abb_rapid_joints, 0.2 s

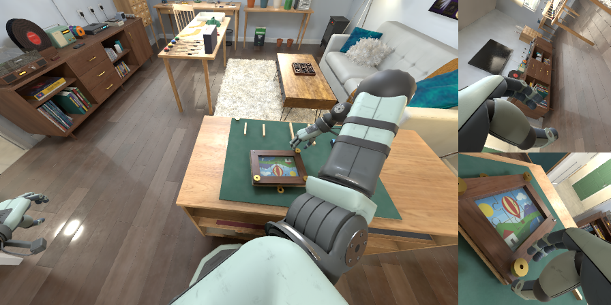R joints 143 52 -62 77 -71 -50 -83, 299 -543 78, 1 0 -100, 48 88 0, 39, tips 13 14 104, 20 66 106, 5 65 105, -8 34 55. L joints 161 60 2 124 10 24 -71, 524 328 157, 41 10 -91, -89 27 -37, 39, tips 12 -13 105, 20 -65 105, 5 -65 105, -8 -34 55. Torso joints 674. Base. Head -34 52. Camera 114 -43 600, 51 -34 -79, -56 -83 0
T_ROB_R: MoveAbsJ [142.8,52.3,-61.7,77.1,-70.9,-49.7,-83.0], vmax, fine, tool0;
T_ROB_R: g_MoveTo 39.1;
T_ROB_R: Set_thumb [12.8,13.7,104.5];
T_ROB_R: Set_index [19.7,65.6,105.6];
T_ROB_R: Set_middle [5.3,65.2,105.2];
T_ROB_R: Set_ring [-8.2,34.1,55.2];
T_ROB_L: MoveAbsJ [160.8,60.5,2.3,124.1,10.4,24.4,-70.7], vmax, fine, tool0;
T_ROB_L: g_MoveTo 39.3;
T_ROB_L: Set_thumb [12.0,-12.9,104.6];
T_ROB_L: Set_index [20.3,-64.8,105.1];
T_ROB_L: Set_middle [5.1,-64.9,105.5];
T_ROB_L: Set_ring [-8.2,-34.2,55.5];
Set_torso [674.4];
Set_base [0.0,0.0,0.0];
Set_head [-33.7,52.2];

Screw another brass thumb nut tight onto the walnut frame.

T_ROB_R: MoveAbsJ [138.6,56.4,-48.6,66.5,-69.7,-70.9,-94.4], vmax, fine, tool0;
T_ROB_R: g_MoveTo 39.3;
T_ROB_R: Set_thumb [12.9,13.5,104.5];
T_ROB_R: Set_index [19.5,65.2,105.1];
T_ROB_R: Set_middle [5.3,65.3,105.3];
T_ROB_R: Set_ring [-8.2,33.5,54.5];
T_ROB_L: MoveAbsJ [160.8,60.5,2.4,124.1,10.4,24.4,-70.7], vmax, fine, tool0;
T_ROB_L: g_MoveTo 39.9;
T_ROB_L: Set_thumb [12.1,-13.1,104.6];
T_ROB_L: Set_index [20.3,-64.4,105.1];
T_ROB_L: Set_middle [5.0,-65.1,105.0];
T_ROB_L: Set_ring [-8.2,-34.2,55.6];
Set_base [0.2,0.1,0.0];
